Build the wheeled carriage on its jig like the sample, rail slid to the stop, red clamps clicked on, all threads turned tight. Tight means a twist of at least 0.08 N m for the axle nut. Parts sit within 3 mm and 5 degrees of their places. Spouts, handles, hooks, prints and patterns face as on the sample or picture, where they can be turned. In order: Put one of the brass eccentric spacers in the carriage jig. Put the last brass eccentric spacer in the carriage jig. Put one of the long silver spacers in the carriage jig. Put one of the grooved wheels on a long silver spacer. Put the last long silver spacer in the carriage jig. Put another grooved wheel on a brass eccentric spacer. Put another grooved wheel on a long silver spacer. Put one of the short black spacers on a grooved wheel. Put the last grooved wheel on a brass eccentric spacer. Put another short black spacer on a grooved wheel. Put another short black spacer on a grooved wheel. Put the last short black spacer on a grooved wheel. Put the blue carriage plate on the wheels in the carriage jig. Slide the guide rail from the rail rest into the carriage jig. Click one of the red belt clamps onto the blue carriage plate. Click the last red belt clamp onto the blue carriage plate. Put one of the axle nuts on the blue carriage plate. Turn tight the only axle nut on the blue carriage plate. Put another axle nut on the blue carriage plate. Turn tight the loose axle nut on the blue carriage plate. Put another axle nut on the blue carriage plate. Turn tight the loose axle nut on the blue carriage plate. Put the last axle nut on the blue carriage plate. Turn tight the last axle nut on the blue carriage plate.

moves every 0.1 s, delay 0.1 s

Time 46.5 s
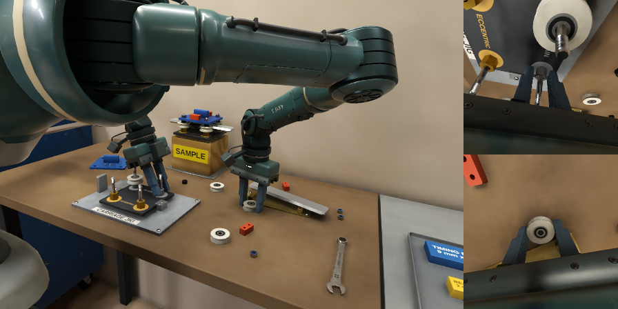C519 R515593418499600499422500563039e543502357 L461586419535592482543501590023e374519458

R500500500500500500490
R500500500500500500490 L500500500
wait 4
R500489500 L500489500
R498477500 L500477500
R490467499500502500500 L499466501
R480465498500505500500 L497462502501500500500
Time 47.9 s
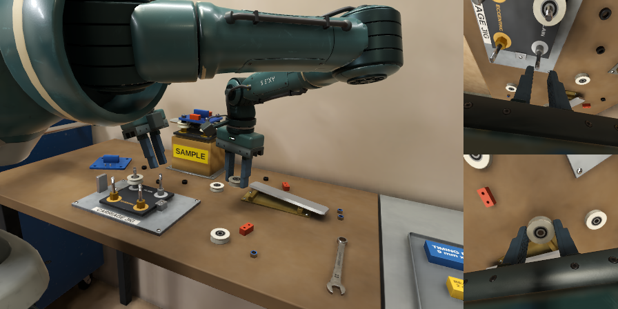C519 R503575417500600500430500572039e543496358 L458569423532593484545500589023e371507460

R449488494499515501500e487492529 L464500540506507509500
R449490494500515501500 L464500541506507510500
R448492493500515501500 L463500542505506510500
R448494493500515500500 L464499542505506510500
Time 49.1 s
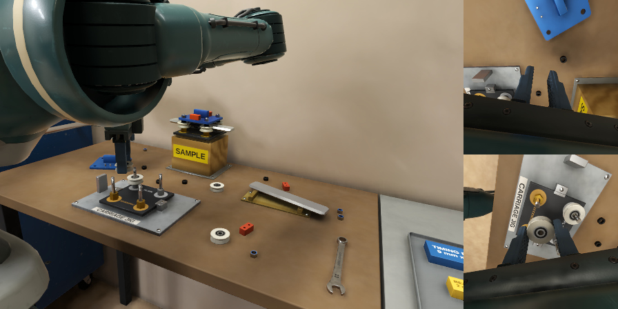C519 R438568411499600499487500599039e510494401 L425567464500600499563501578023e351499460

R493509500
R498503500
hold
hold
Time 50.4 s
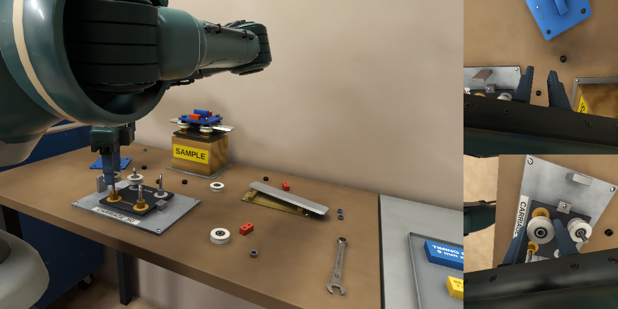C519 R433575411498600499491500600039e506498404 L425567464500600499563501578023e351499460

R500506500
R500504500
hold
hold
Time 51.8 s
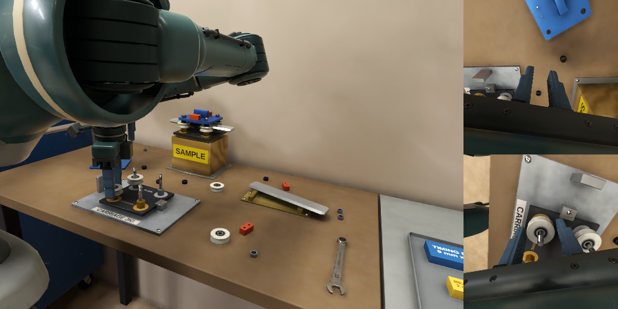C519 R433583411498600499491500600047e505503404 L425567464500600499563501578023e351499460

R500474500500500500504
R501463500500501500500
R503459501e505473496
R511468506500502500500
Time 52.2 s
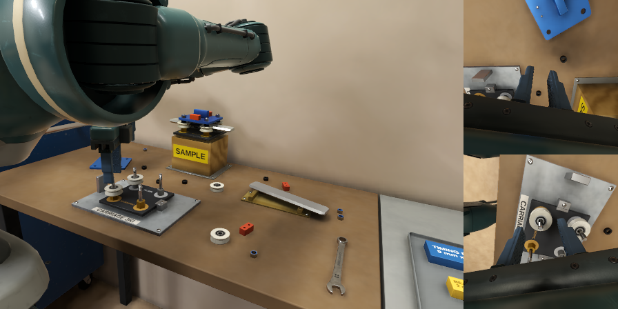C519 R433571411498600500492500600051e507498403 L425567464500600499563501578023e351499460

R521484512500503500500
R533499519499504500500
R542507525500505499500
R546511528500505499500
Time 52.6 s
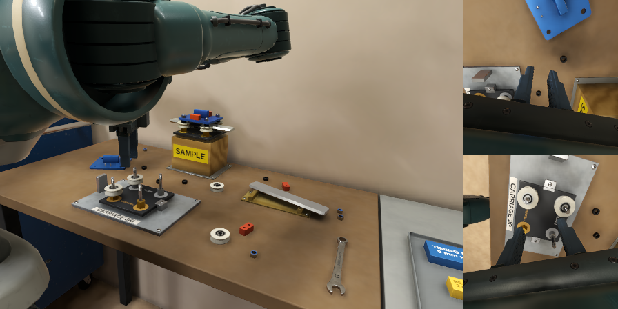C519 R444566417499600499497501600051e514492398 L425568464500600499563501578023e351498460

R547512528500505500500 L500499500
R549512529500505500500
R549511528500505499500
R548511528500505499500
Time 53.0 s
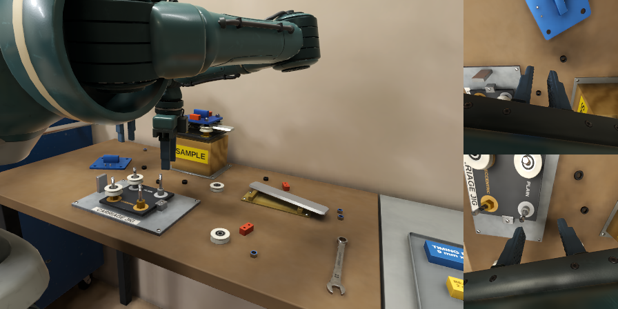C519 R465571428499600499504501600051e525495389 L425567464500600499563501578023e351498460

R547511528500505500500
R546512527501505500500
R543513526501505499500e505505494
R531520519500504499500e500506500
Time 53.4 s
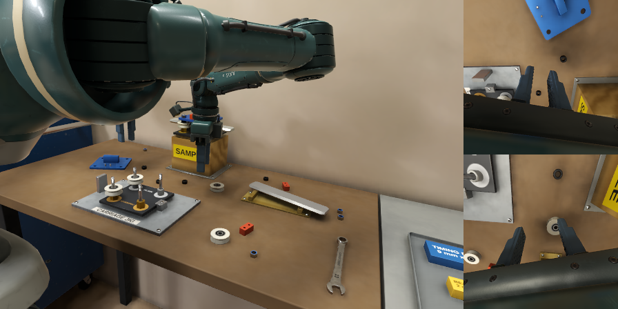C519 R485576439499600499512501599051e530498383 L425567464500600499563501578023e351498460

R518527511500503500500e498513502
R508528505e497516503
R502522502e497510503
R500513500501500499500e498505502
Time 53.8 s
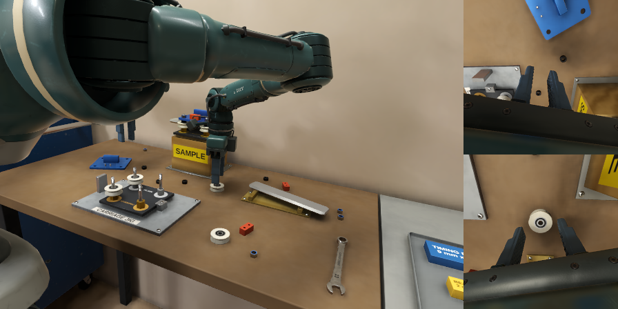C519 R493586443499600499515501599051e530503383 L425567464500600499563501578023e351498460

hold
hold
hold
R500505500500501500500
R499510500
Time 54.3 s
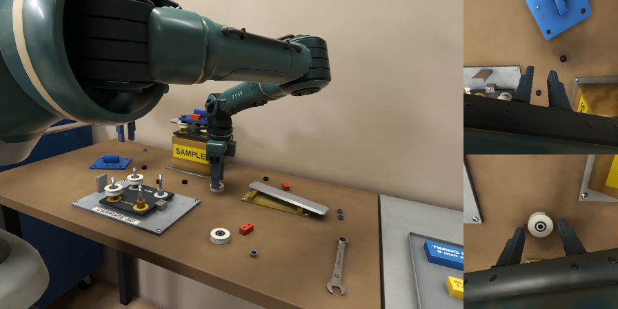C519 R493589443500600500515500599051e529504383 L425567464500600499563501578023e351498460

R499511499
R499509500
R500505500
hold
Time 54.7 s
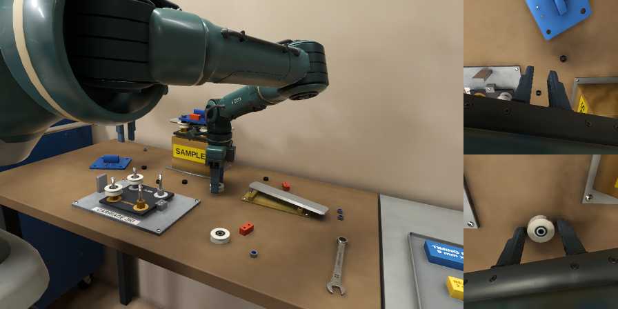C519 R492593443500600500516500599051e529506384 L425567464500600499563501578023e351498460

hold
R500500500500500501460
R500500500500500501460
R500500500500500500460
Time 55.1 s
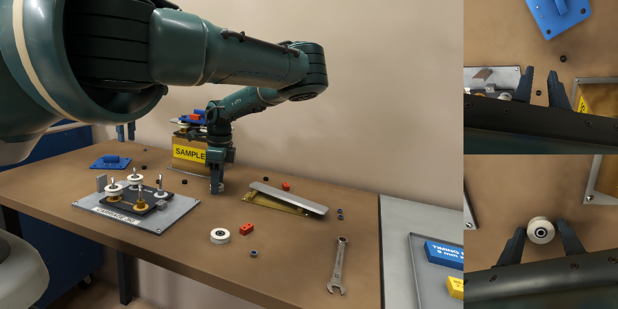C519 R492593443499600500516501599047e529507384 L425567464500600499563501578023e351498460

R500500500500500500461
hold
hold
R499487499
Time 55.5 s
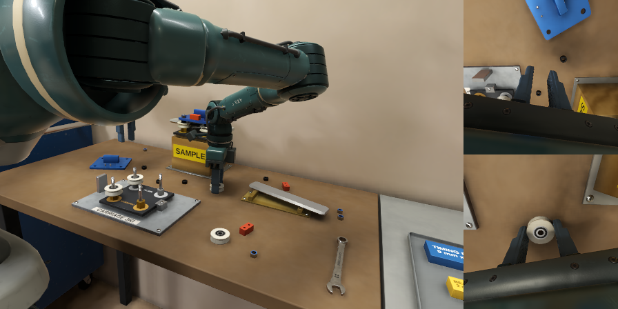C519 R492593443499600500516501599039e529507384 L425567464500600499563501578023e351498460

R497475498
R490465494
R483464487
R472469479
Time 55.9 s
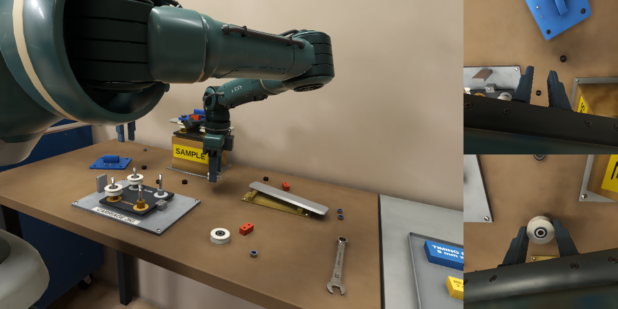C519 R490582441499600500516500599039e530502382 L425567464500600499563501578023e351498460

R463478473
R458484469
R457486468499500500500e492490509
R459488469e489490512
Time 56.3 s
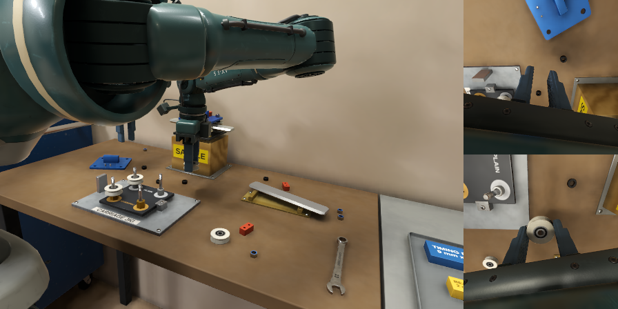C519 R474572430499600500516500599039e530497383 L425567464500600499563501578023e351498460

R463492472
R473499481
R484507489
R493507495
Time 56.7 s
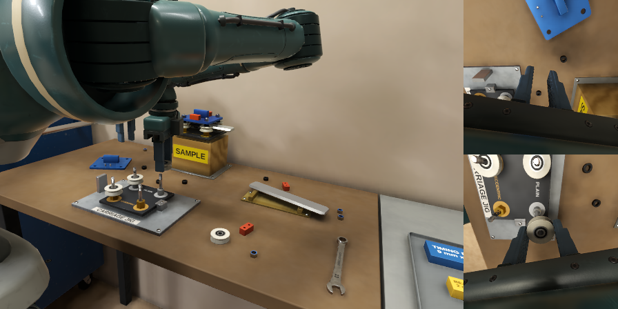C519 R460570420499600499516501599039e526494388 L425567464500600499563501578023e351498460

hold
hold
hold
R500501500
R501503500
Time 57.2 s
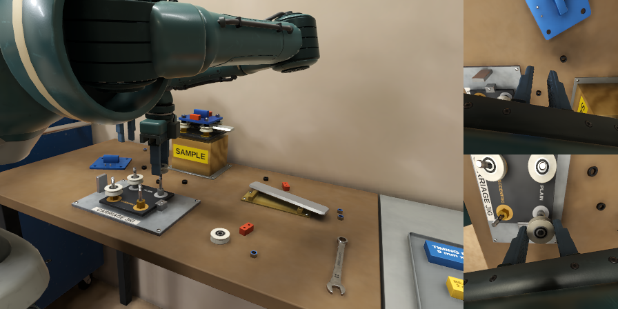C519 R459572420499600499516501599039e525495389 L425567464500600499563501578023e351498460

R501505500
R501505500
R500506500
R500506500
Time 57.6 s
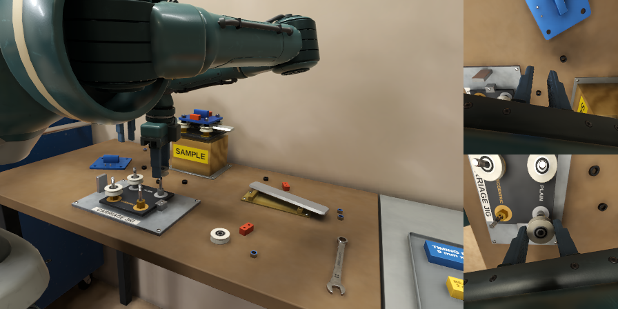C519 R459573420499600499516501599039e525496389 L425567464500600499563501578023e351498460

R500506500
R500505500
R500506500501500500500
R500506500
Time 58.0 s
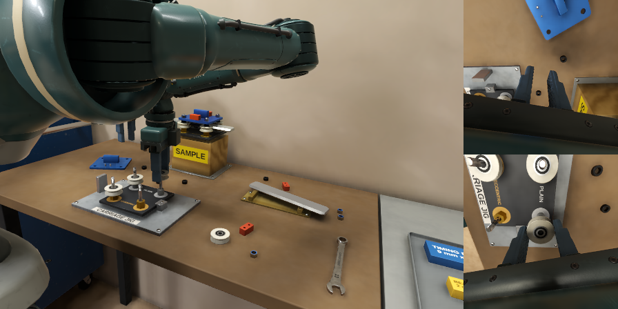C519 R459576420499600499516501599039e525498389 L425567464500600499563501578023e351498460

R500504500
R500502500
hold
hold
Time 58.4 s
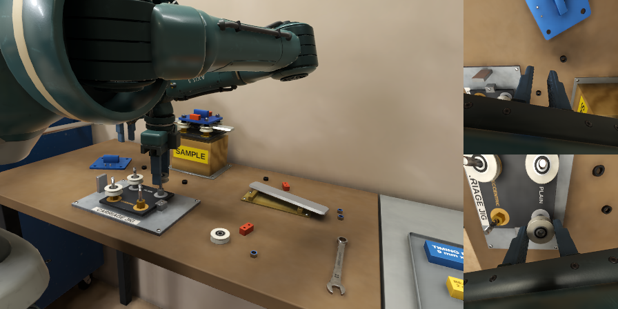C519 R459578420499600500516500599039e525499389 L425567464500600499563501578023e351498460

hold
R500507500
R500514500
R500515500
R500510500500500500510
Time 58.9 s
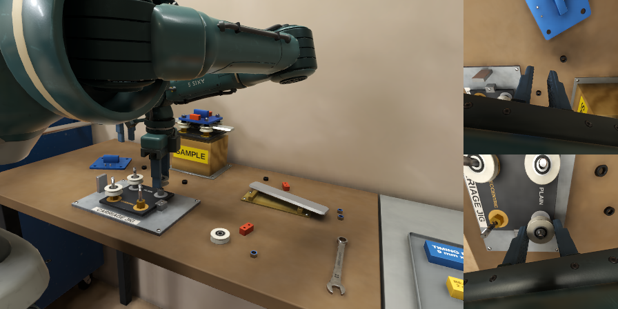C519 R459580420499600500516500599039e524501389 L425567464500600499563501578023e351498460

R500505500500500500508
hold
hold
hold
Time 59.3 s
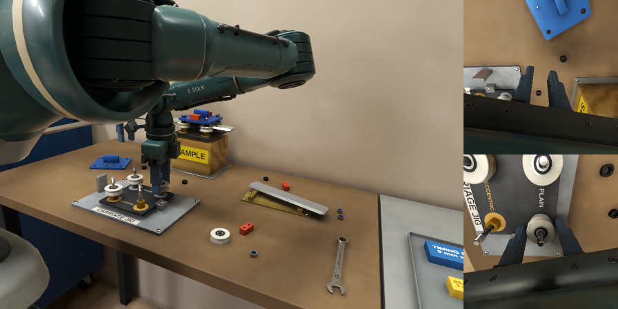C519 R459583419499600500516500599047e524502390 L425567464500600499563501578023e351498460

hold
R500488500
R500474500500500500504
R500462500
R502460498e504473494 L502501499500500500504
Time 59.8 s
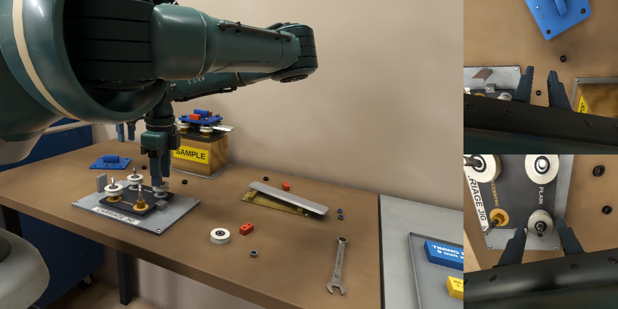C519 R459576419499600500516500599051e525500389 L425567464500600499563501578023e351498460

R509469493e510479488 L510504495
R516483486 L521508490
R526498477 L533514483501501500500
R534508471 L542518479
